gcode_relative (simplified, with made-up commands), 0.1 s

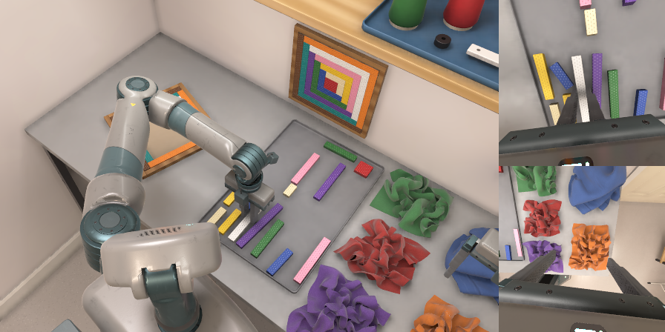R 520 -334 281, 0 0 -100, 0 -100 0, 128. L 433 222 25, 0 0 -100, 13 -99 0, 21. Camera -31 -240 1172, 42 41 -81, 70 -72 -1

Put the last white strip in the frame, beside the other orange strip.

T2 G91 G1 X-0.1 Y1.4 Z10.3 A0.0 B0.0 C0.0 S0.0
